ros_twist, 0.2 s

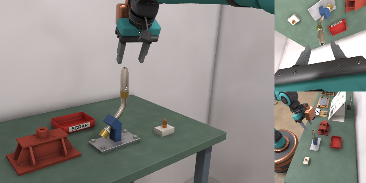R 596 -108 1078, 47 -9 -88, 20 98 0, 58. Camera -84 340 1222, 78 -55 -29, -56 -82 3

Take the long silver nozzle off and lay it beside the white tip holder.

twist: {linear: {x: 0.046, y: -0.006, z: -0.087}, angular: {x: 0.00, y: 0.00, z: 0.00}}
gripper: {position: 0.054}
